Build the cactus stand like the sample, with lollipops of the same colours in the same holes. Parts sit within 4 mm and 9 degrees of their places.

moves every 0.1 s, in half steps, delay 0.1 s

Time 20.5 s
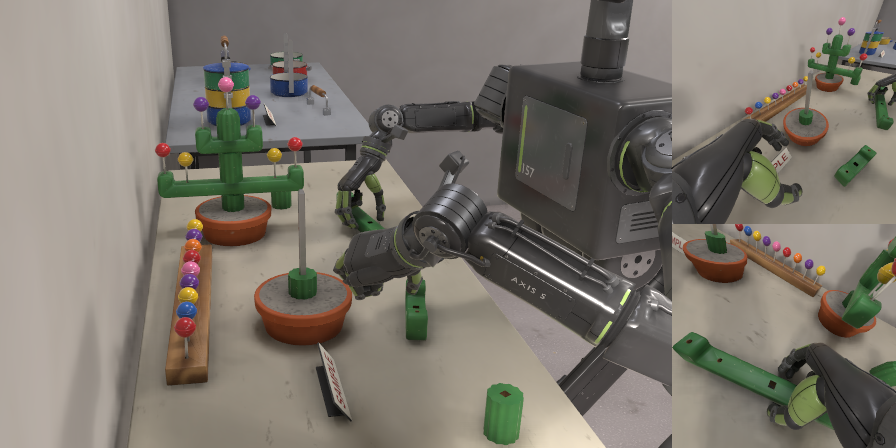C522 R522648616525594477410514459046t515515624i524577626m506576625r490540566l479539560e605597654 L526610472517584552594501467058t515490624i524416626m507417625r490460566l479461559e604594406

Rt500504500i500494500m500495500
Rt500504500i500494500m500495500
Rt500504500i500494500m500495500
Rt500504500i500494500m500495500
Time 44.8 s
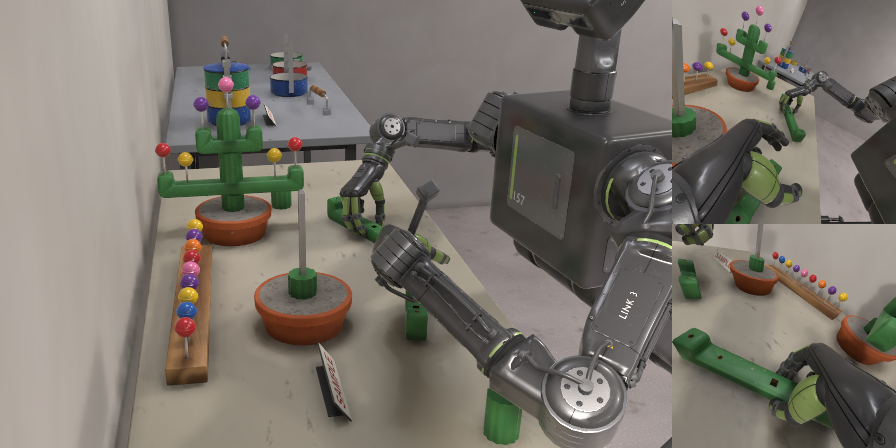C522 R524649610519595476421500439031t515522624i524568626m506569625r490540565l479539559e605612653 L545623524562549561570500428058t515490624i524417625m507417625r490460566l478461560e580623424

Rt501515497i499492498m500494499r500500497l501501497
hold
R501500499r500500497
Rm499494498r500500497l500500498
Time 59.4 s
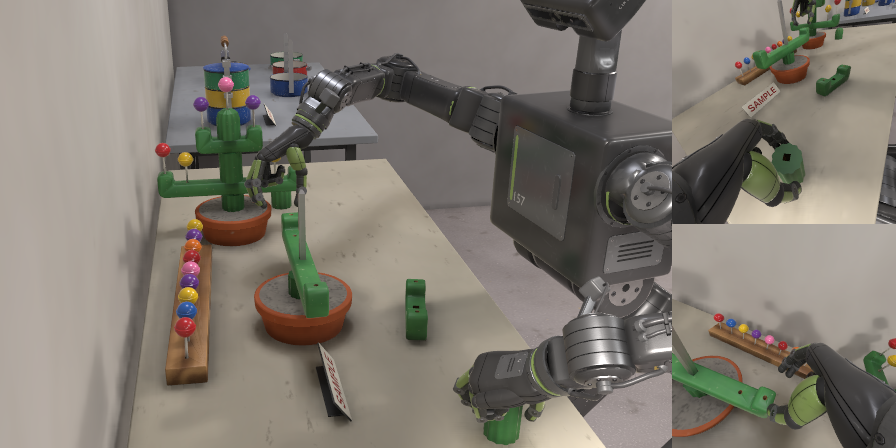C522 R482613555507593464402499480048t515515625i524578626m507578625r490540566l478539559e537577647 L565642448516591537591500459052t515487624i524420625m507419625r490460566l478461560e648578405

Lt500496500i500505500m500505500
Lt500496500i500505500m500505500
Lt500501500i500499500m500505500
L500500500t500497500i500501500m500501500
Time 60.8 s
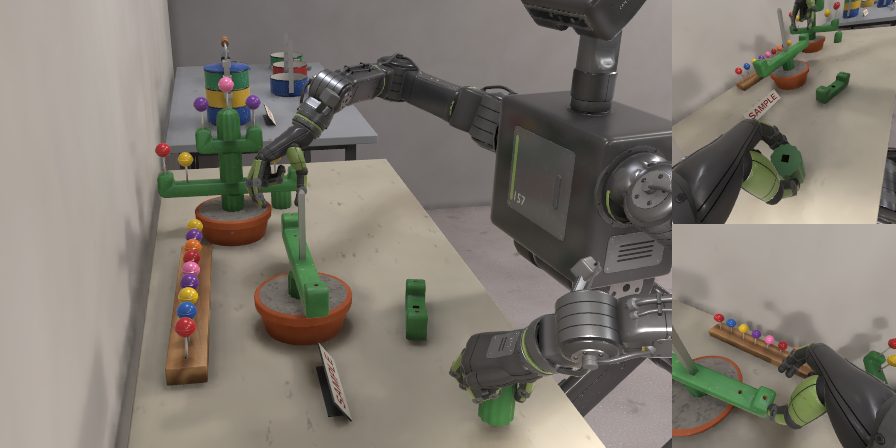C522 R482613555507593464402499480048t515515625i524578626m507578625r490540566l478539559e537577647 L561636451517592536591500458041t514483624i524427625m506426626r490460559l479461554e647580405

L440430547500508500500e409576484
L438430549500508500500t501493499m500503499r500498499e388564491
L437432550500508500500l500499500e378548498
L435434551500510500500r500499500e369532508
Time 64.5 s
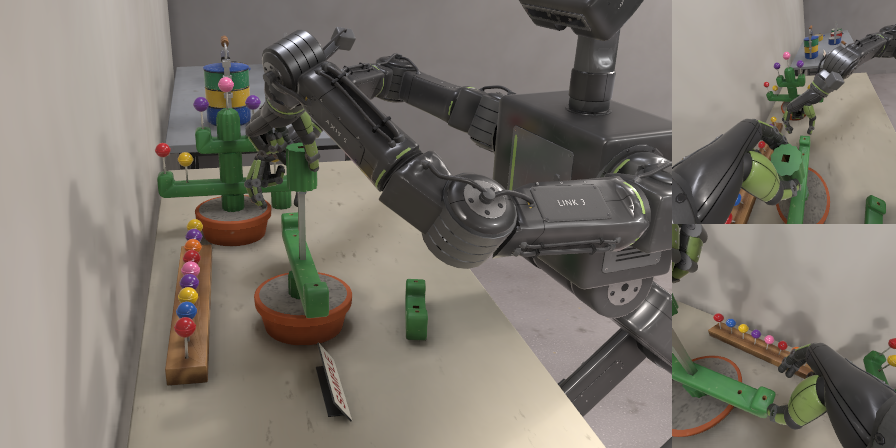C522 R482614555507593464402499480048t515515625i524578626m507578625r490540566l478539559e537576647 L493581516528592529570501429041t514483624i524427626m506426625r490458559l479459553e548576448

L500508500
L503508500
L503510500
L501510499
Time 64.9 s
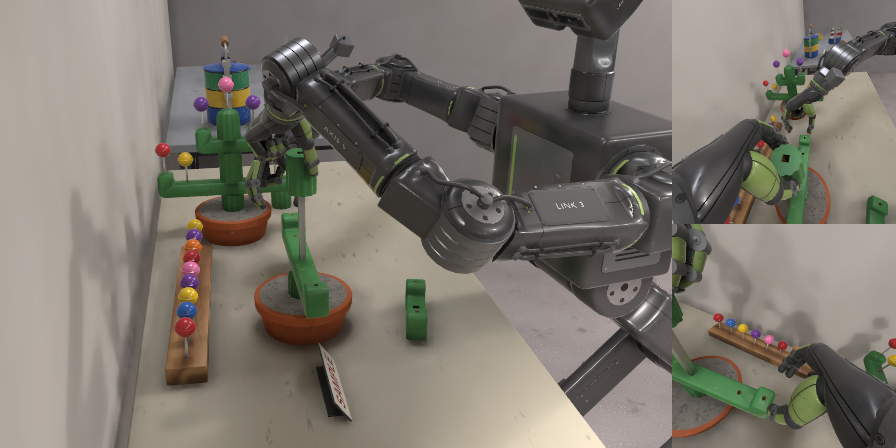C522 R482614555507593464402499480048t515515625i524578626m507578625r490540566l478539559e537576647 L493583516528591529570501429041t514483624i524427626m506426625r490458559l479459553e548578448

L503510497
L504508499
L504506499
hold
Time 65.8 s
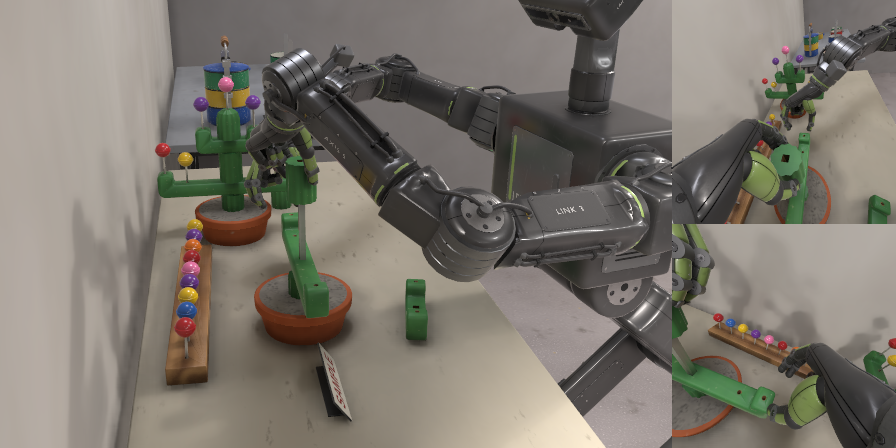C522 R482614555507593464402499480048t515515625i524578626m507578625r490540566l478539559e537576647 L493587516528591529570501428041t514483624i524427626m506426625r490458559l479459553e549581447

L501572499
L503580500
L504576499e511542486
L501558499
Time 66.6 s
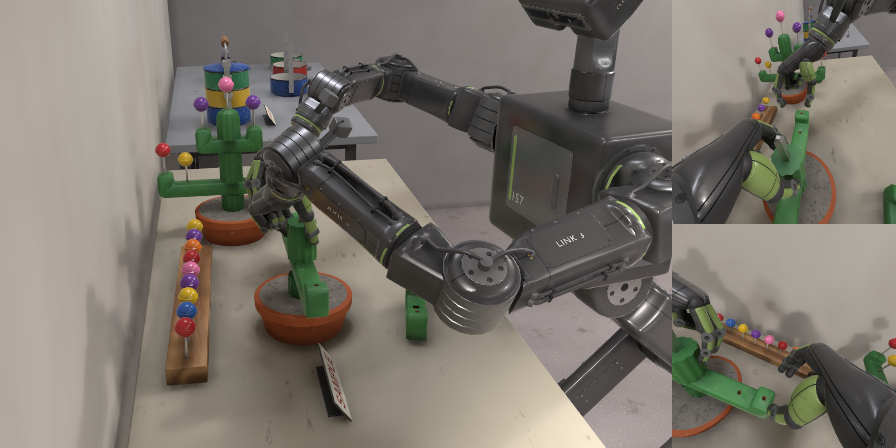C522 R482614555507593464402499480048t515515625i524578626m507578625r490540566l478539559e537576647 L493612516529592528570500428042t515483625i523426626m506426625r490458559l479459553e551596444

L503498497
hold
hold
Lt500495499i500503499m501502499
L501494499t500498500i500501500m500501500
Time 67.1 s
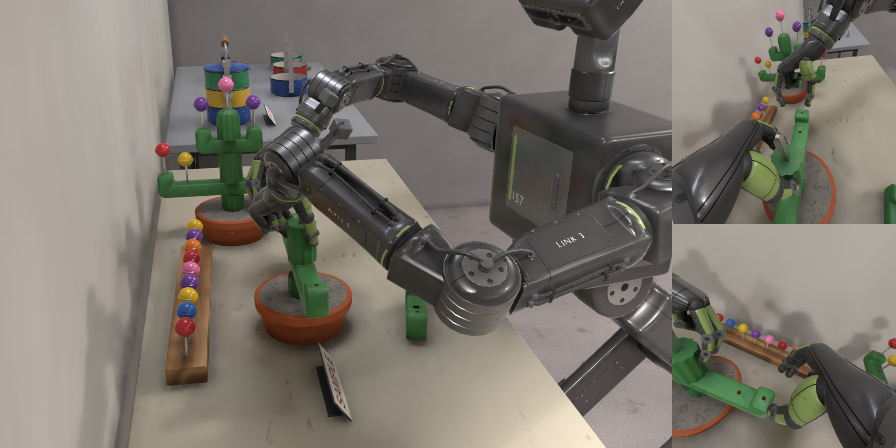C522 R482614555507593464402499480048t515515625i524578626m507578625r490540566l478539559e537576647 L493612516529592528570500428041t515483625i523426626m506426625r490458559l479459553e551596443

L500490497t500501500i500499500m500499500
L497482494t500503500i500497500m499497500
L494468489t500505500i500495500m500495500
L490456485t500508500i500490500m500491500r500500502l500501502
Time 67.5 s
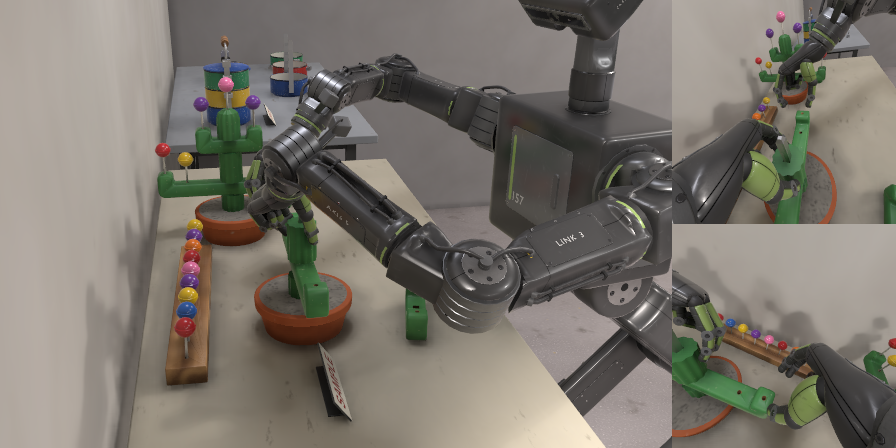C522 R482614555507593464402499480048t515515625i524578626m507578625r490540566l478539559e537576647 L492611516529592528570500428045t515484625i524424626m506425625r490458559l479459553e551595444

L489450486t500505500i500493500r500500503l500500503
L490452487i500496500r499499504
L496470490m500499500r500500502l500500503
L500488494t500499500r500500502
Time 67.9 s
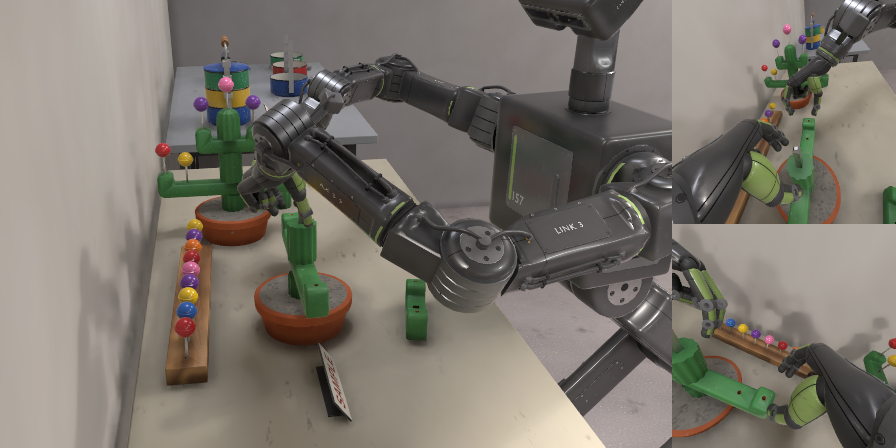C522 R482614555507593464402499480048t515515625i524578626m507578625r490540566l478539559e537576647 L489601513529591529570501428059t515491625i524416626m506417625r490458561l479459556e550589446

hold
Lr500500502l500501501
R500496494t500498500i500502500m500502500 L504498496r500501501
R486492472504498501500 L514490472r500501501
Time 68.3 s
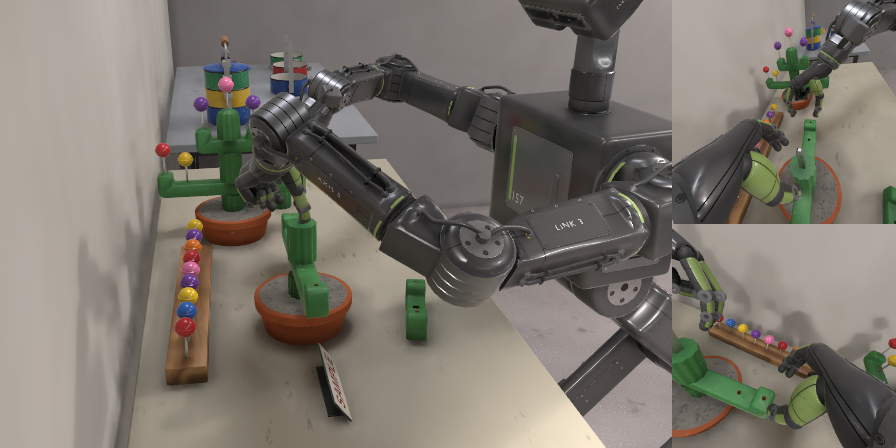C522 R482614555507593464402499480048t515515625i524578626m507578625r490540566l478539559e537576647 L489600512529592529570501428058t515490625i524416626m506417625r490458564l478460558e549588446

R467486445507496501500 L524482442r500501501l501500501
R453486423513494504500 L529480419l501500501
R447490414517494506500 L533482409r500501501
R447496411521492507500e431462399 L535484408r500501501e539496446
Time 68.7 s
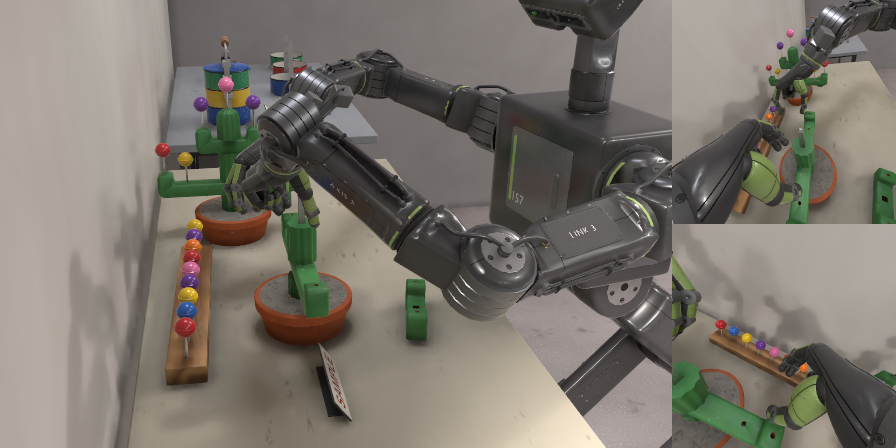C522 R473612542507595471403499476052t515513625i524580626m507580625r490540566l478539559e526572636 L494597499528592529570501429058t515490625i524416626m506417625r490459565l479460559e553588438

R446500413523490508500e438464389 L535488411
R447504414523492508500 L536492409
R447512414521492507500 L536498409
R447518414521492507500 L535502408500500500500
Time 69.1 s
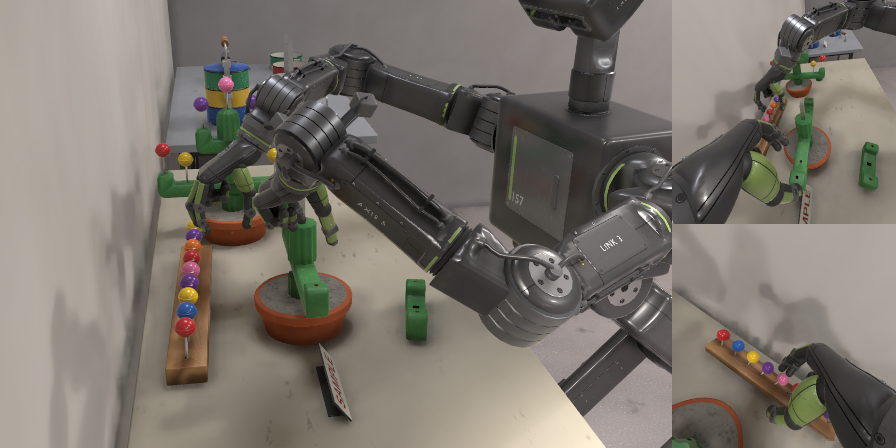C522 R461613524504599488405500470052t515513625i524580626m507580625r490540566l478539559e512565613 L501595479528592529570501429058t515490625i524416626m506417625r490460566l479460559e562589426

R447522417518494507500 L536506409
R456522431511496506500 L535512411
R467518451506496503500e492510431 L533516415
R481510476 L529516428
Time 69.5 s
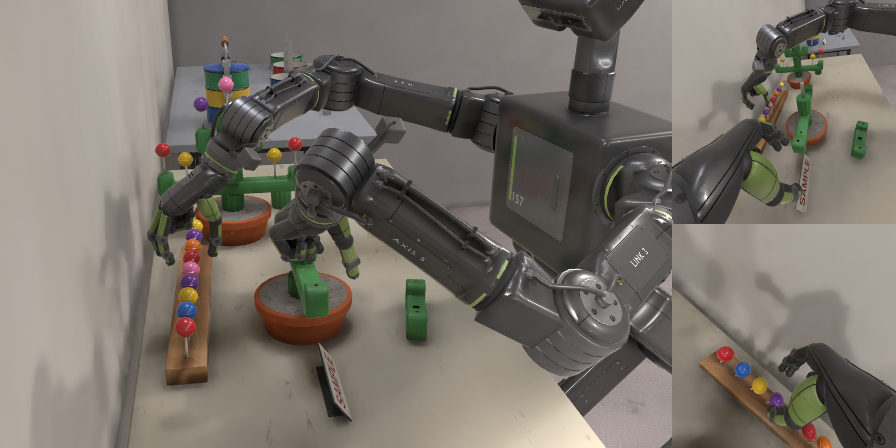C522 R450618507501600500406501465052t515513625i524580626m507580625r490540566l478539559e506566589 L508597459528591529570501429058t515490625i524416626m506417625r490460566l479460559e572591418

R496502496500500503500 L522512446
L513506473
L504500493
hold
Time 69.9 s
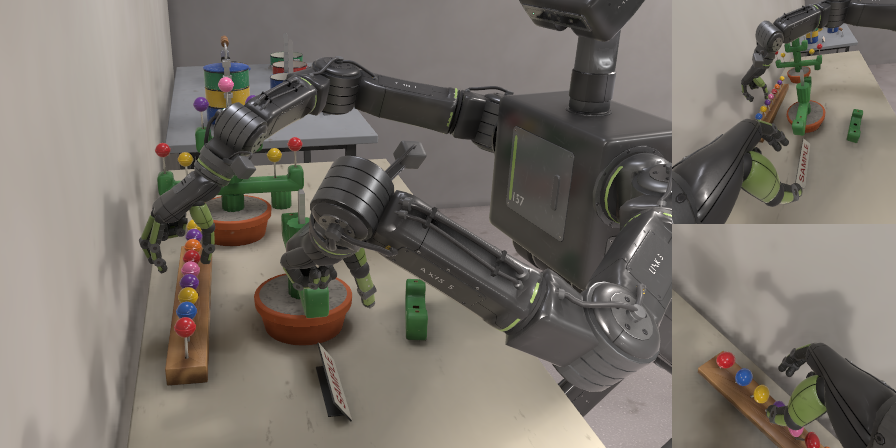C522 R448619505500600500406500465052t515513625i524580626m507580625r490540566l478539559e506566584 L512600449528591529570501429058t515490625i524416626m506417625r490460566l479460559e578593413

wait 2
R501498501
L501498504
L501498507
hold
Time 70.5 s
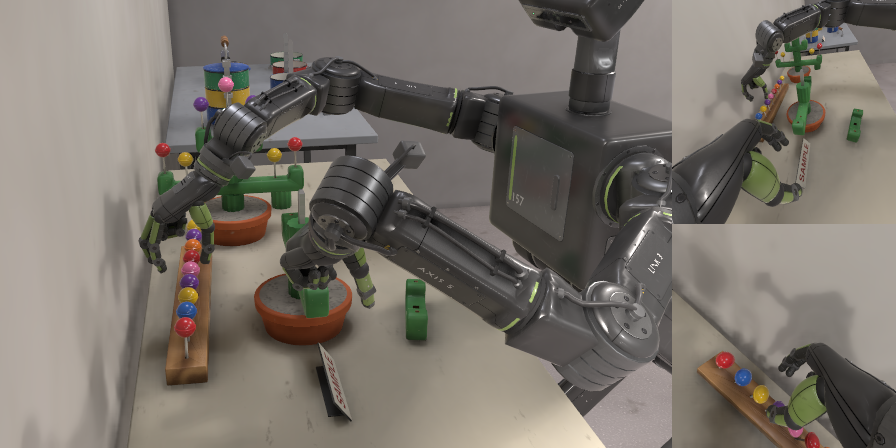C522 R448619505500600500406500465052t515513625i524580626m507580625r490540566l478539559e506566584 L512600449529591529570501429058t515490625i524416626m506417625r490460566l479460559e578593413

hold
hold
R506524497t500506500i500495500m500495500
R508552494
R506560497499502499500i500495500m500495500
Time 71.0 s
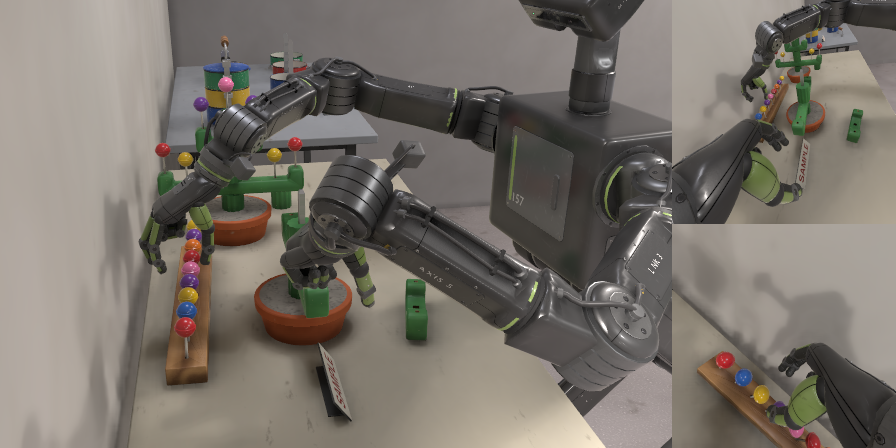C522 R449621505500600500406500465050t515514625i524579626m507579625r490540566l478539559e506567584 L512600449529591529570501429058t515490625i524416626m506417625r490460566l479460559e578593414

R501550499t500505500i500494500m500495500
R501538501t500505500i500494500m500495500
R501522501i500494500m500495500e500506497
Rt500505500i500494500m500495500
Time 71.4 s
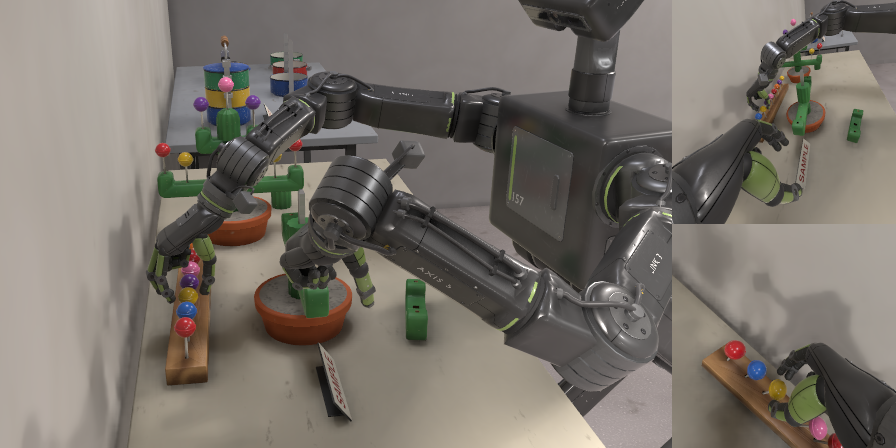C522 R449633504500600500406500465036t515521625i524572626m507572625r490540566l478539559e505573583 L512600449529591529570501429058t515490625i524416626m506417625r490460566l479460559e578593414

R501500501t500505500i500494500m500495500
Rt500505500i500494500m500495500
Rt500506499i500494499m500495500
Rt500500499i500499499m500495500
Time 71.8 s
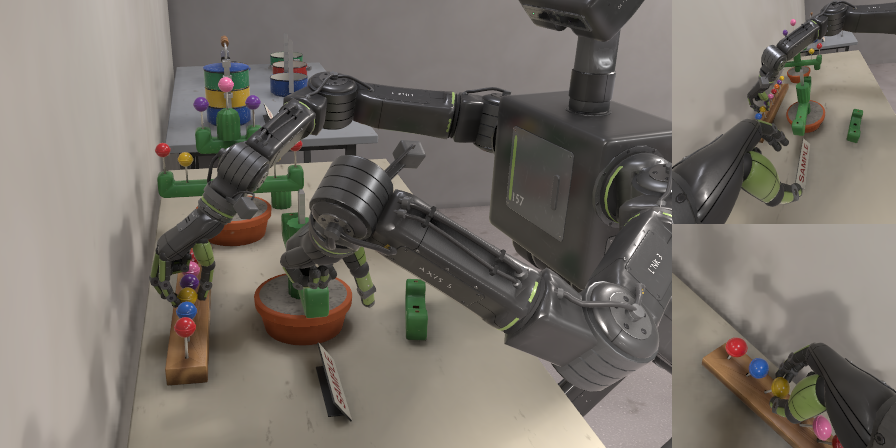C522 R449635504500600500406500465026t515525625i524566626m506567625r490540566l478539559e505573583 L512600449529591529570501429058t515490625i524416626m506417625r490460566l479460559e578593414

Rt500505499i499497499m500499500
Rt501510498i499495499m500498499r500501498l501500498
Rt501516497i499493499m500497498r500500497
Rt501514497l501500497
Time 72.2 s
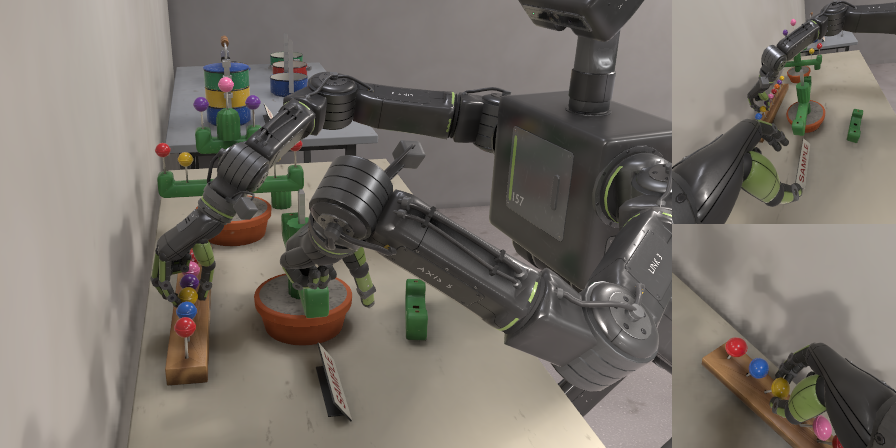C522 R449635504500600500406500465024t515526625i524564626m507565626r490540565l479539559e505573583 L512600449529591529570501429058t515490625i524416626m506417625r490460566l479460559e578593414

Ri499492498m499494498r500500497
R503496503r500500497l500500498
Rl500500498
Rr500500497l500500498
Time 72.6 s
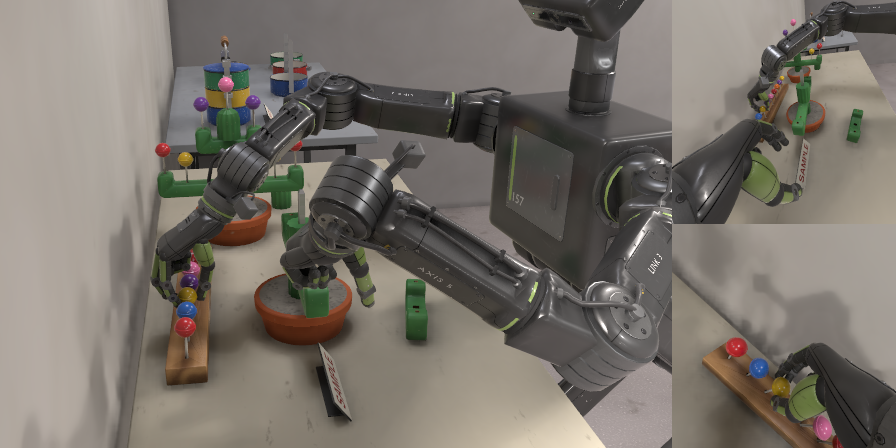C522 R449635504500600500406500465022t515527625i524564626m506565625r490540562l479539556e505573583 L512600449529591529570501429058t515490625i524416626m506417625r490460566l479460559e578593414

hold
Rr500501497l500501498
hold
R503482503t501511497i499494498m500496498l500501498
R503454503t501509498r499501499l500501498
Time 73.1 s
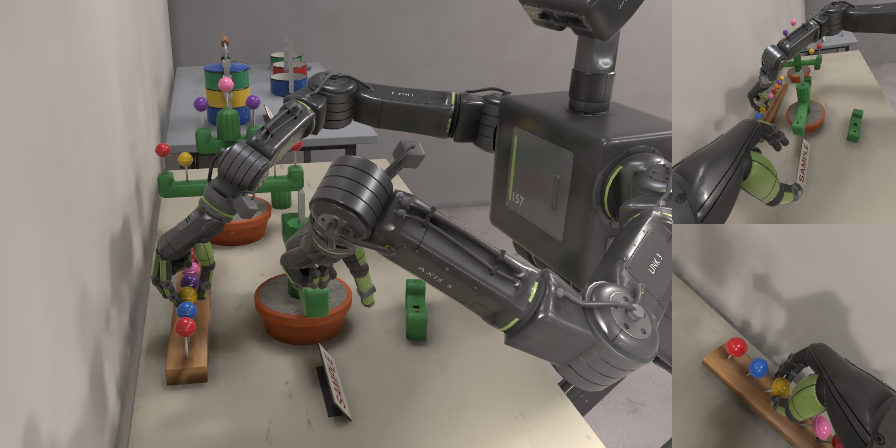C522 R449635505500600500406500465022t515527625i524563626m506565625r490540558l479540553e505573583 L512600449529591529570501429058t515490625i524416626m506417625r490460566l479460559e578593414

R514438500t501508498i499495498m500497498
R538442495t501507498i499496499m500497499r499502500l500501500
R561448492500502500500l500500501
R575446490500506500500t500507499m501498500r500501501e510458504
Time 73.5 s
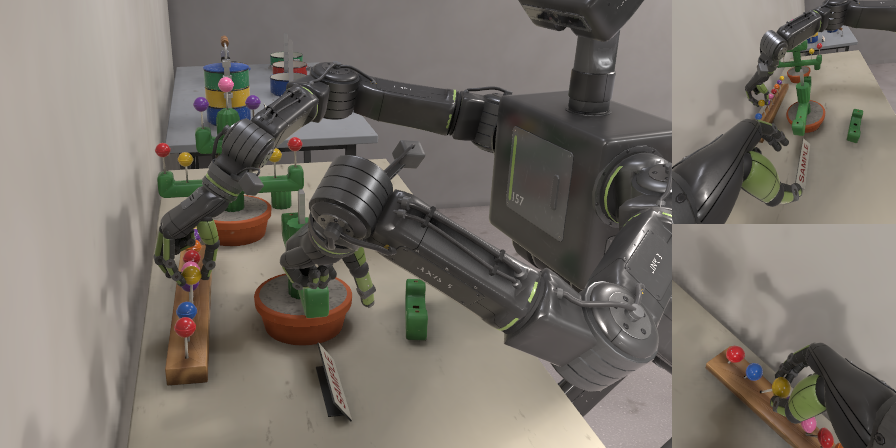C522 R451625504500600500406500465022t515527625i524563625m506565625r490541557l478541551e505568585 L512600449529591529570501429058t515490625i524416626m506417625r490460566l479460559e578593414

R582444488500508500500r500500502l501499502e511454497
R585448488501508499500t500506499e513458493
R586452487501508499500
R588456488501508499500i499496499
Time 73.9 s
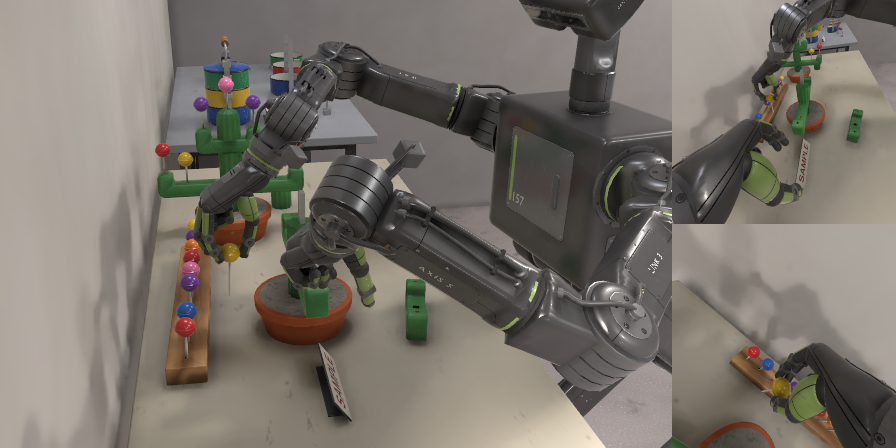C522 R470613501500600499404500470023t515526625i524564626m507565625r490542559l478541553e508559586 L512600449529591529570501429058t515490625i524416626m506417625r490460566l479460559e578593414

R589460487500508500500t501506499r500500501 L500496503
R592464487500508500500
R585474488501506499500l500500501e515466473
R572482490501504499500
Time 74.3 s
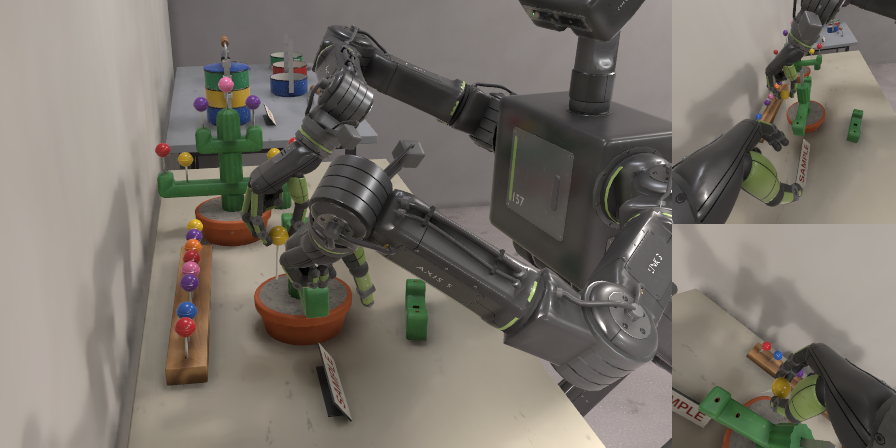C522 R489604498500600499403500477023t515526625i524564626m507565625r490542560l479541554e511551582 L512600449529591529570501429058t515490625i524416626m506417625r490460566l479460559e578593414

R548488494
R521494498r500499500
R503498503499500499500
hold
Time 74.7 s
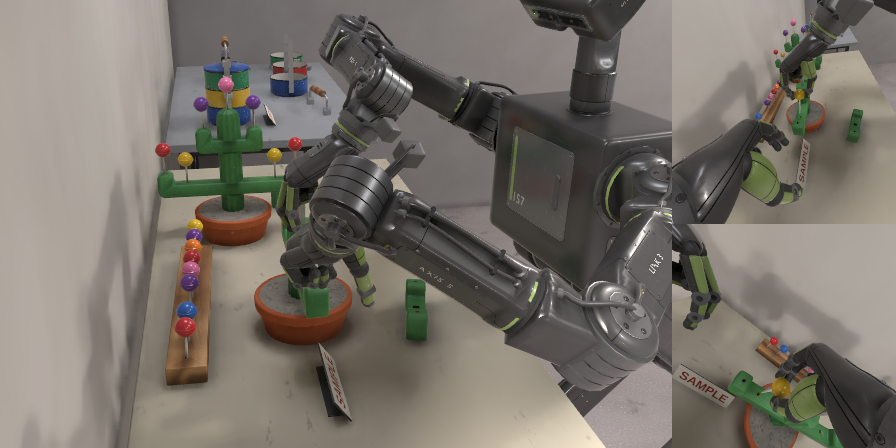C522 R500601496500600500402500478023t515526625i524564626m507565625r490542560l478541555e513547578 L512600449529591529570501429058t515490625i524416626m506417625r490460566l479460559e578593414

hold
hold
hold
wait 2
R501506496508500494500
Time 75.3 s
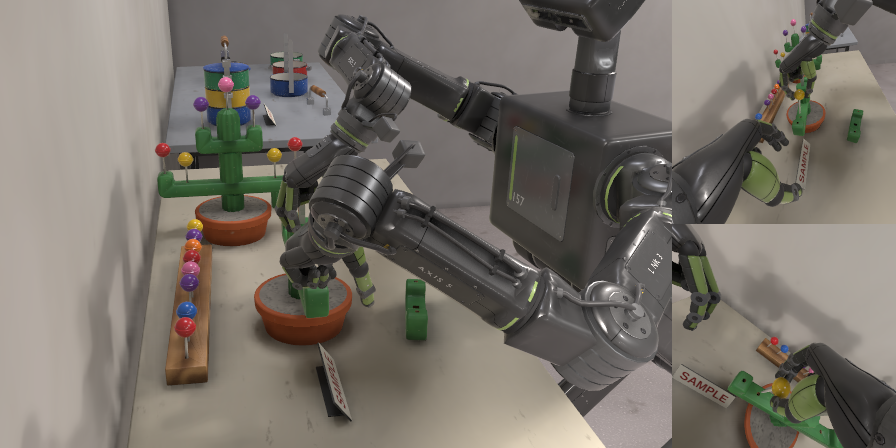C522 R500602496501600499402500478023t515526625i524564626m507565625r490541560l478541555e513547579 L512600449529591529570501429058t515490625i524416626m506417625r490460566l479460559e578593414

R500514489513500490500
R500514492510500493500
R497510500
R497508506
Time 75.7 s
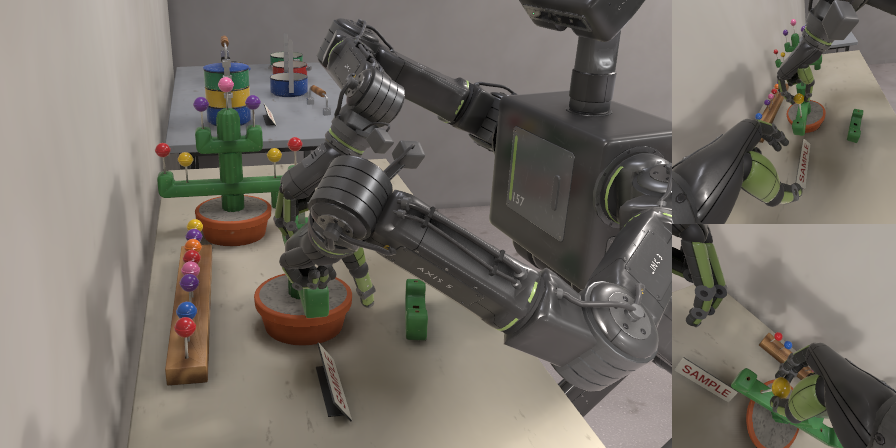C522 R500604494505600506403507479023t515526625i524564626m507565625r490541560l478541555e513548574 L512600449529591529570501429058t515490625i524416626m506417625r490460566l479460559e578593414

R497508509
R499510504
R501510501
R501506501
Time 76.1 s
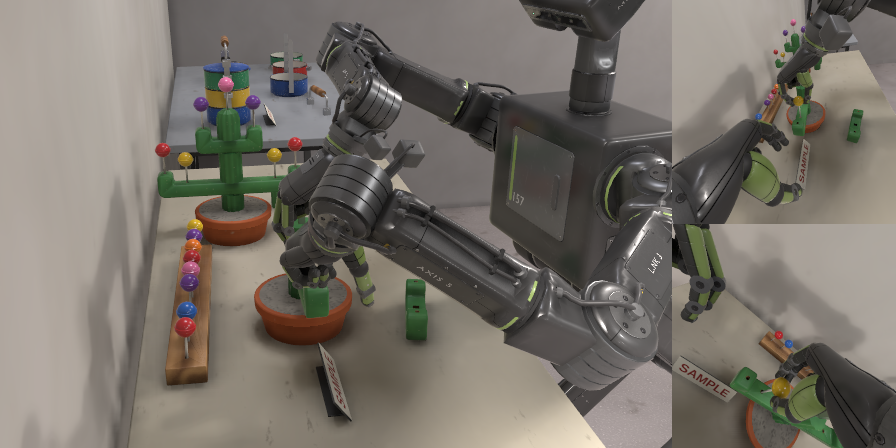C522 R499607495506600506403507479023t515526625i524564626m507565625r490541560l478541555e512550575 L512600449528591529570501429058t515490625i524416626m506417625r490460566l479460559e578593414

hold
hold
hold
R500506497504500496500
R499514493510500493500
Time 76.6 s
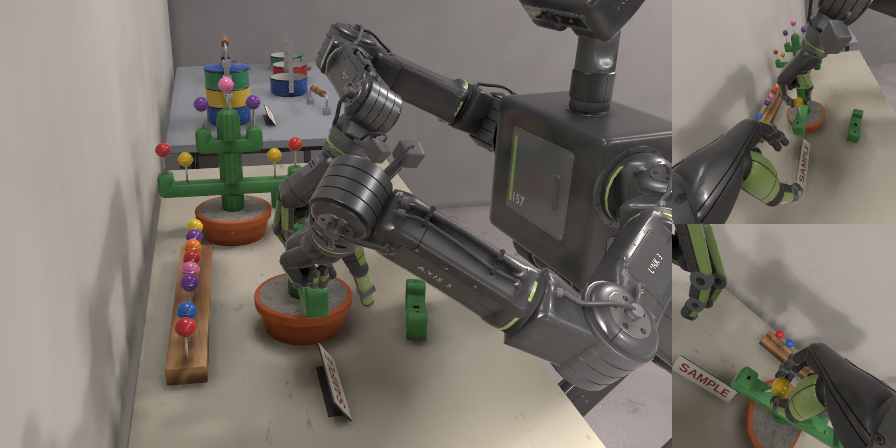C522 R499608495506600507403507479023t515526625i524564626m507565625r490541560l478541555e512550575 L512600449529591529570501429058t515490625i524416626m506417625r490460566l479460559e578593414

R499514493510500493500
R500508497507500496500
R501504501
hold
